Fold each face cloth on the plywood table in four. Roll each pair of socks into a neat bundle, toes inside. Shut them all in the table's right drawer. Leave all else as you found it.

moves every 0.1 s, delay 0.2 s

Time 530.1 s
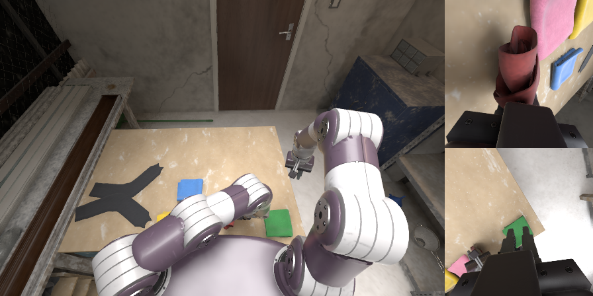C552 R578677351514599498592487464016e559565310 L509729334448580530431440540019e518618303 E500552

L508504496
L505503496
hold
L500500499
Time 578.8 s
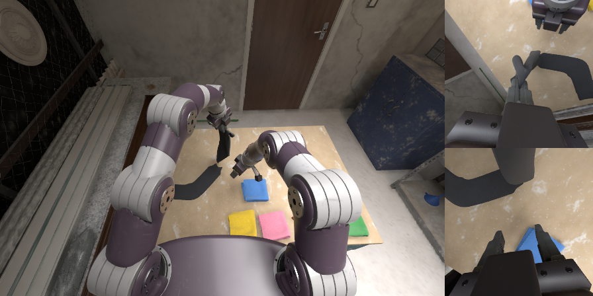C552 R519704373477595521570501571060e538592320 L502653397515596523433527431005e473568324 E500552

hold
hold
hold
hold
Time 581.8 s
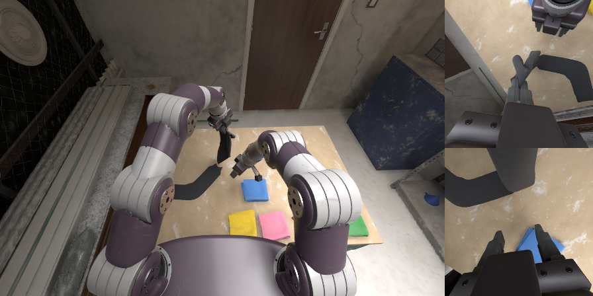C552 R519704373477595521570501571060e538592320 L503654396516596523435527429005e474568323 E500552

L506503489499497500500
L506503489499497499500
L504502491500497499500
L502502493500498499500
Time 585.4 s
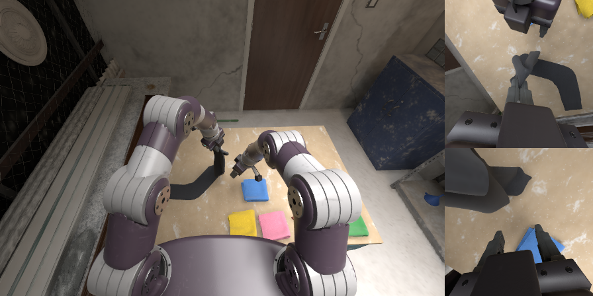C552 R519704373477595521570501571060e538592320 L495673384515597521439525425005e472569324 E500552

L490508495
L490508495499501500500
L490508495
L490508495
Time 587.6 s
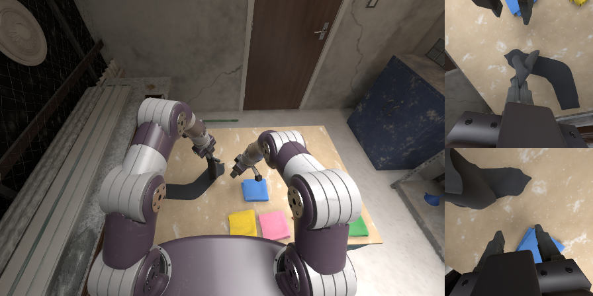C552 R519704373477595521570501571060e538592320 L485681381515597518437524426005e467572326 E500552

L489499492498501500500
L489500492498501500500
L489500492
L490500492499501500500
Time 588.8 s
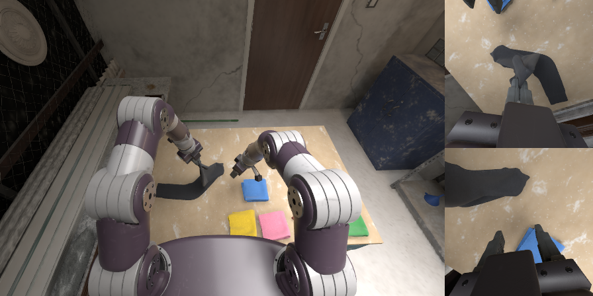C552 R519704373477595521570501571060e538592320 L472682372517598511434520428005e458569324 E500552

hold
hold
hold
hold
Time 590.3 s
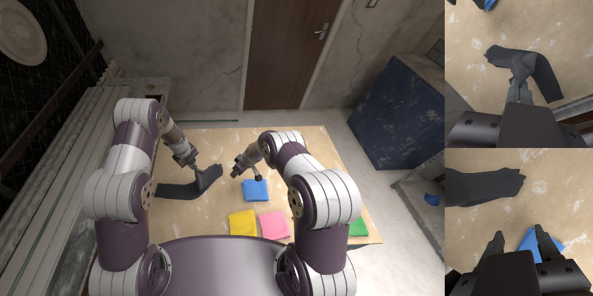C552 R519704373477595521570501571060e538592320 L466686368516598508430517431005e455570325 E500552

L489511495499504502500
L489511496498503502500
L489511496498503502500
L489511496499503502500
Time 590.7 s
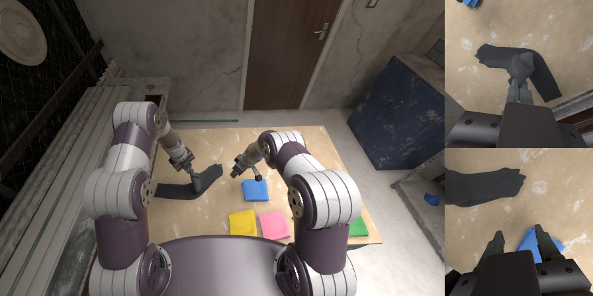C552 R519704373477595521570501571060e538592320 L461691366515599506426515434005e453574327 E500552

L489511497499503502500
L489511497499503502500
L489511497499503502500
L489512497498503502500
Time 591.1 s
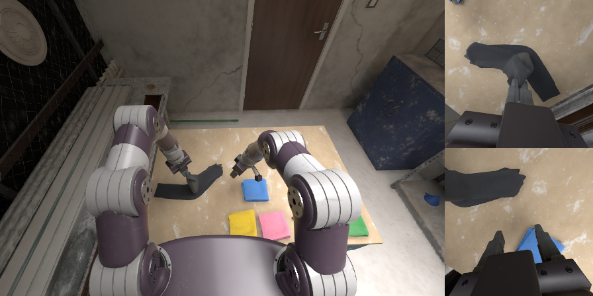C552 R519704373477595521570501571060e538592320 L456697365512599502423511438005e450578329 E500552

L489512498498503502500
L489512498499503502500
L489512498499503502500
L489511499499502502500
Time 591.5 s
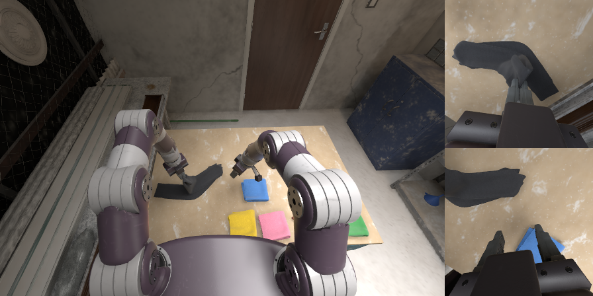C552 R519704373477595521570501571060e538592320 L451702365510600499420507441005e448583331 E500552

L489511499499502502500
L489511500499502502500
L490511500499502501500
L489511500500502501500
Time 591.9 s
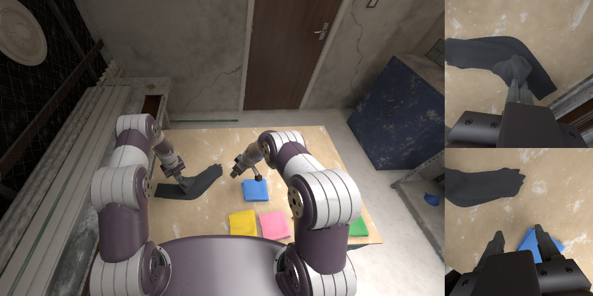C552 R519704373477595521570501571060e538592320 L446708365507600497417504444005e446589333 E500552

L489511501500503502500
L489511501499503502500
L489511501499502501500
L489511500500502501500
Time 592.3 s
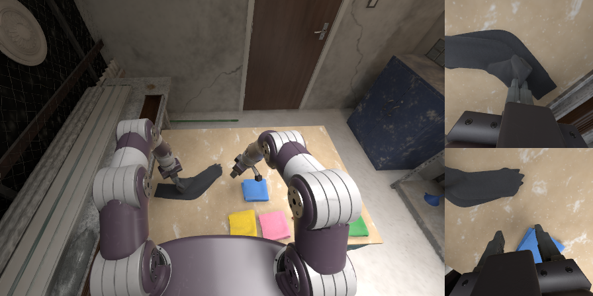C552 R519704373477595521570501571060e538592320 L441713366505600495415502447005e443594334 E500552

L489511501500502502500
L489511501
L489511501500501501500
L489511501500502501500
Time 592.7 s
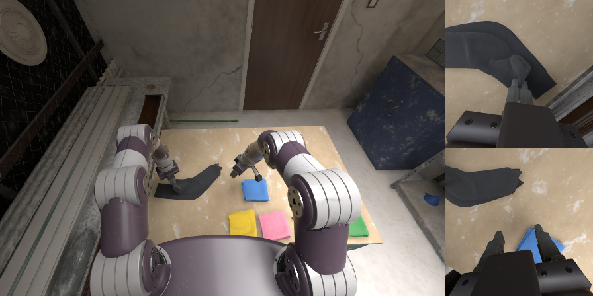C552 R519704373477595521570501571060e538592320 L436718366503600494414499449005e440600335 E500552

L489510502
L489510502500501501500
L489510502
L491508502500501501500
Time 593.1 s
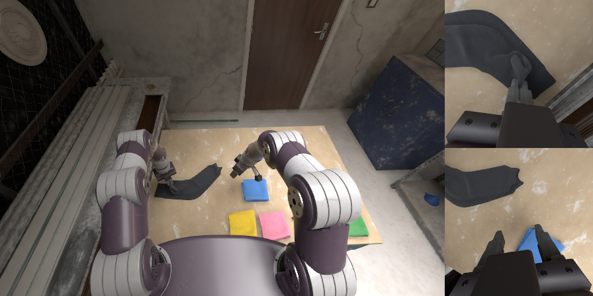C552 R519704373477595521570501571060e538592320 L431724367502600493413499451005e437606335 E500552

L494505501
L497502500
hold
hold
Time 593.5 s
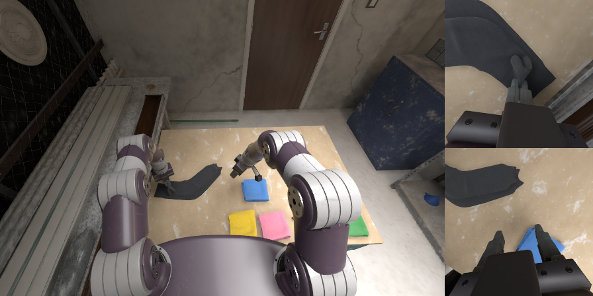C552 R519704373477595521570501571060e538592320 L428727368501600493412498452005e435611335 E500552

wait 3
L501499499
hold
hold
L501498499
R501501499
R501505499e501507501 Le499499504
R501509499e501511500 Le500499502
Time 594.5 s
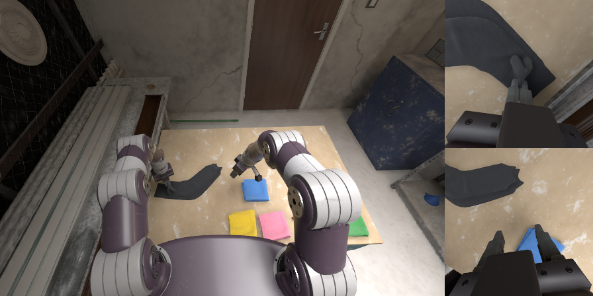C552 R519704373477595521570501571060e538592320 L428727368501600493412497452005e435611335 E500552

R500512499e501514501 Le500501500
R500514499e500515502 Le501501499
R501513499e500514502 Le501501499
R501508499e501510501 L501498499e500501500
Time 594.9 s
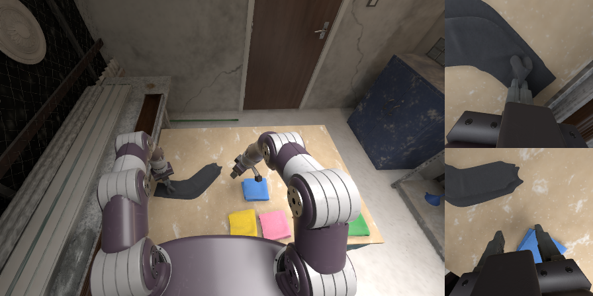C552 R519705373477595520570502571060e538593320 L428725368501600493412498452005e435609335 E500552

R501504498e501507500 Le500501500
R500504499e500506501 Le500502500
R500503499e500505501
R500502499
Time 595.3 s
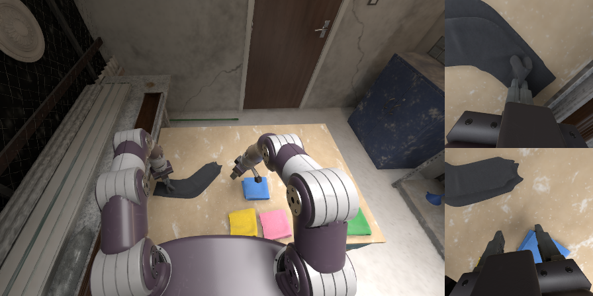C552 R519707373477595521570501571060e538595320 L428722368501600493412498452005e435606335 E500552

R501500499
Re501501501 Le500502500
R501500499e501502501 Le500502500
R500501499e500503501 Le500502500
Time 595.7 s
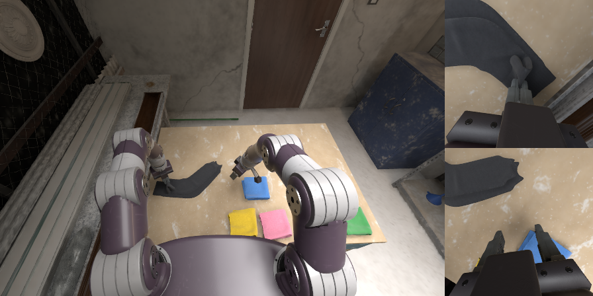C552 R519707373477595521570501571060e538595320 L428721368501600493412497452005e435605335 E500552

R500501499
hold
hold
hold
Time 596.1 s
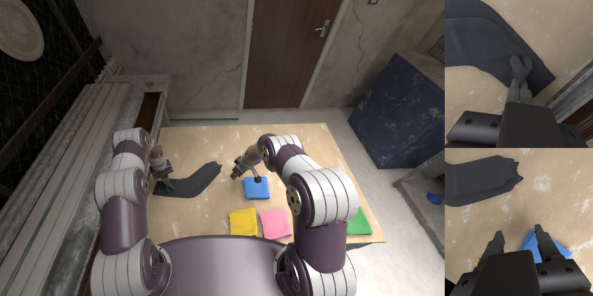C552 R519707373477595521570501571060e538595320 L428720368501600493412497452005e435605335 E500552

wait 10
R497499500500500500494 L498499500500500500540
R493499502 L494498500500500500540
R488498505499499499500 L492496500500500500540
R484498508 L492494499500499500514
R480498510499499499500 L495490498500497500500
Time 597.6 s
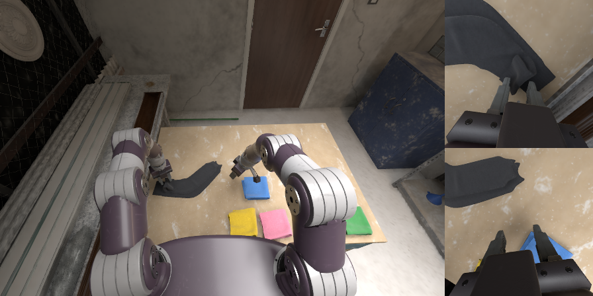C552 R517707373477595520570501571054e537596321 L426720369501600493412498452046e434605335 E500552

R477497510499498499500 L499485496500494501500
R473496511500498499500 L501475493500491501500
R472496513500498499500 L502467490500490501500
R474496513500498499500 L502464489500489500500
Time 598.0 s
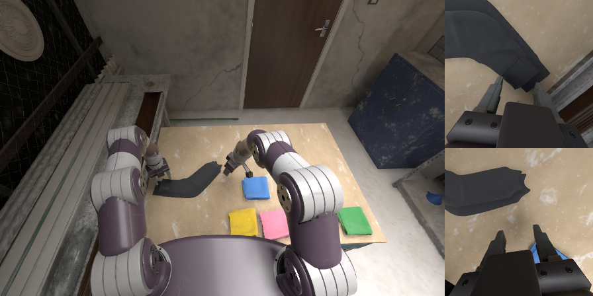C552 R509707378479596518568502573054e531597324 L424716368501600493415497448060e433601334 E500552

R477496511499498499500 L502465489499489500500
R479496511499499499500 L501466489498488501500
R481496510500499499500 L501468490498488501500
R483496509500499499500 L501468490499488500500
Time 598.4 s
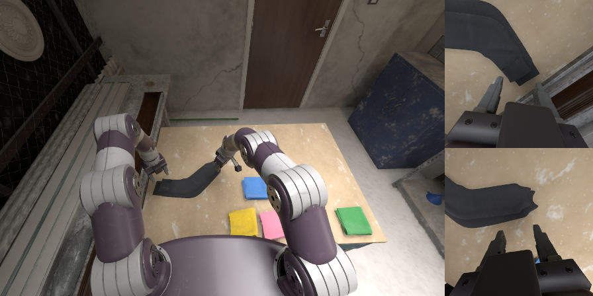C552 R497706384480597516566501575054e524600327 L425702365501600494424497435060e434586331 E500552

R485496509499499499500 L501469489499488500500
R486496508499499499500 L501469489498488501500
R489496507500499499500 L502470490498488501500
R492496506500499499500 L502475492499490500500
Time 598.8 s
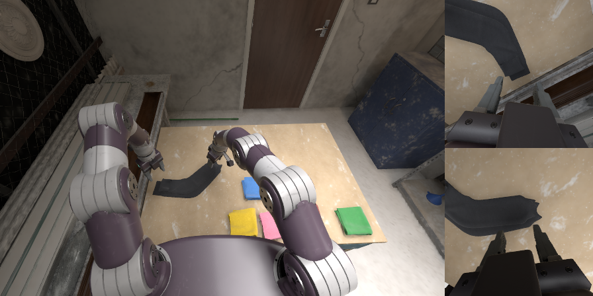C552 R489704388482597514565501576054e520605329 L425688360502600493437496422060e434574325 E500552

R495497504500499499500 L501481494499493500500
L501490496499496500500
hold
hold
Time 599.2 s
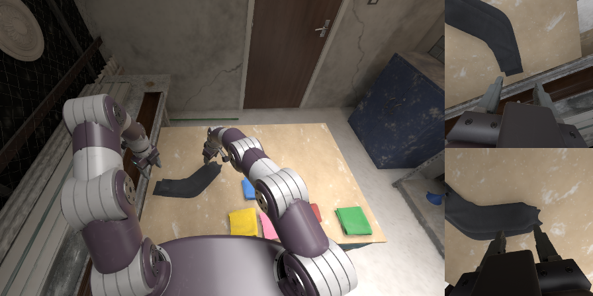C552 R485703391484598513564500577054e517609330 L425678357502600492449494414060e435565320 E500552

R501498499 L501499499
hold
R502498499
R502498499
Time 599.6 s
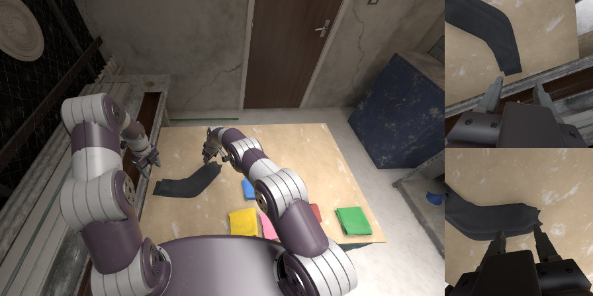C552 R485703391484598513564500577054e517609329 L425677357502600492451494413060e435565320 E500552

hold
hold
hold
R501504498e500506500 L501504499e500506502
R501512498e500514500 L501512499e500514502
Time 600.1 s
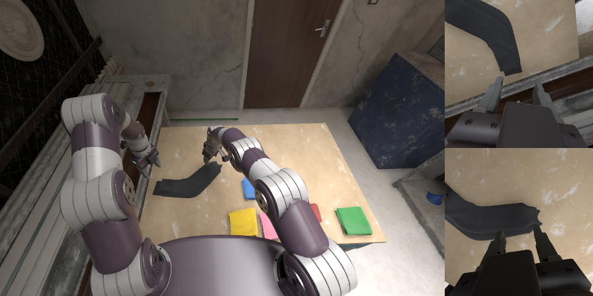C552 R485703392484598513564500577054e517609329 L425677357502600492451494413060e435565320 E500552

R501520499e500522501 L501519499e500521502
R501524500e500526501 L501524499e500524503
R501521499e501523500 L501521499e500522502
R501518499e501521500 L501518499e500521501
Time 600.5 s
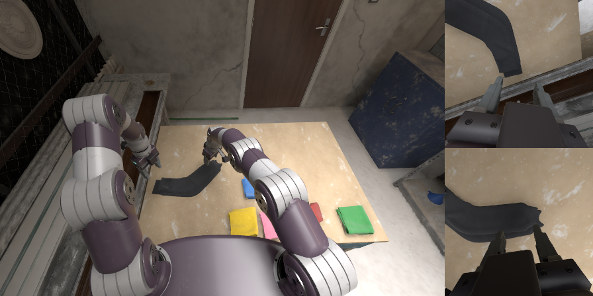C552 R485704392484598513564500577054e517610330 L425678357502600492451494413060e435566321 E500552

R501517499e500521500 L501518498e500521501
R501516498e500519500 L501516498e501519500
R501510498e500513500 L501509499e501514498
hold
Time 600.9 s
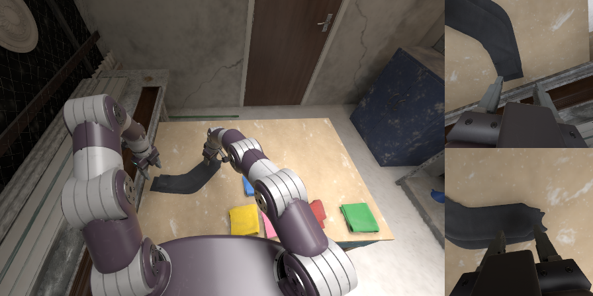C552 R485705392484598513564500577054e517611330 L425679357502600492451494413060e435566321 E500552

hold
R501498499
hold
hold
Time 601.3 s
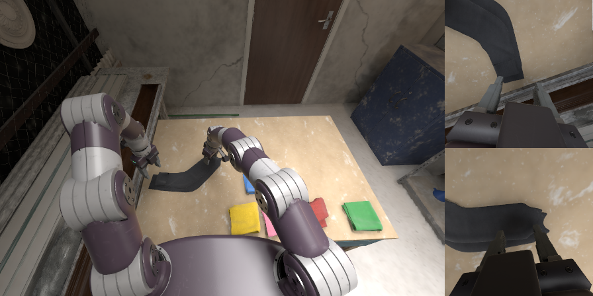C552 R485703391484598513564500577054e517609329 L425677357502600492451494413060e435565320 E500552

R501503500
R500506500
R499510500
R499513500
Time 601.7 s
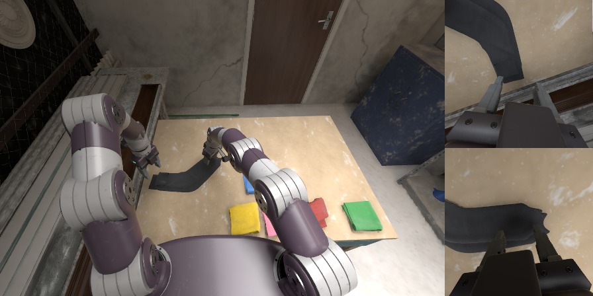C552 R485704392484598513564500577054e517610330 L425677357502600492451494413060e435565320 E500552

R499515500
R499515501
R499512501
R500508500
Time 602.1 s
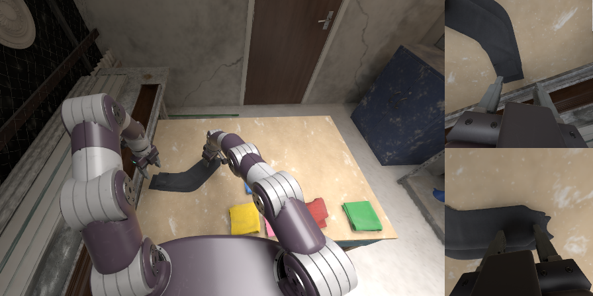C552 R484710392484598513564500577054e517616330 L425677357502600492451494413060e435565320 E500552

R500503499
hold
hold
hold
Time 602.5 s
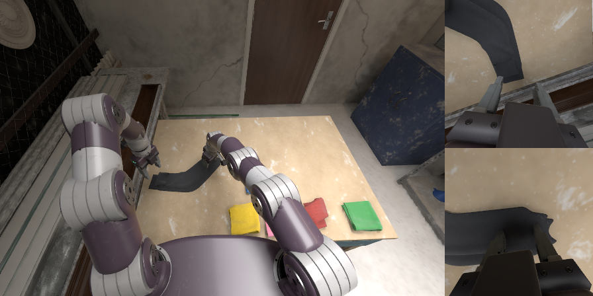C552 R484713393484598513564500577054e516622330 L425677357502600492451494413060e435565320 E500552

R499501496500500500490
R497501493500500500490
R499500494500500501496
hold
R501501498500500500500
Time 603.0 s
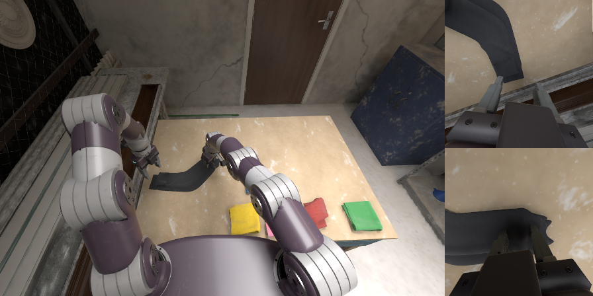C552 R483713392484598513564500577044e516621329 L425677357502600492451494413060e435565320 E500552

hold
hold
hold
hold
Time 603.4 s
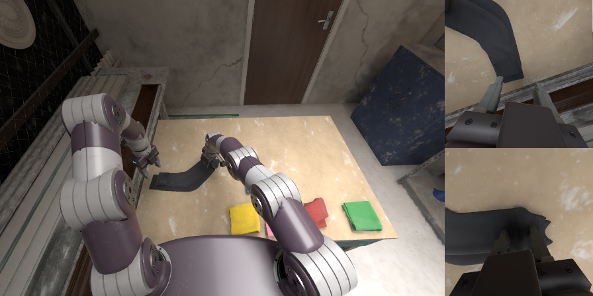C552 R483713392484598514564500577040e516620329 L425677357502600492451494413060e435565320 E500552

R499501495500500500490
R497501493500500500490
R498500494500500500490
R500501496500500500496
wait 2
